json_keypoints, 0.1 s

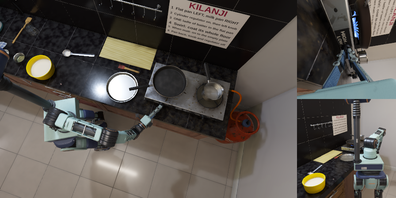R 687 14 872, 81 58 -6, 1 9 100, 10. Base. Camera 542 -305 2244, 5 28 -96, 98 -18 0
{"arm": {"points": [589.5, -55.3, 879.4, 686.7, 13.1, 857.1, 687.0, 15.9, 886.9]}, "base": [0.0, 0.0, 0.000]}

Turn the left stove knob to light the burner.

{"arm": {"points": [589.5, -55.5, 879.5, 686.6, 12.0, 847.1, 687.1, 16.6, 897.1]}, "base": [0.2, 0.0, 0.000]}
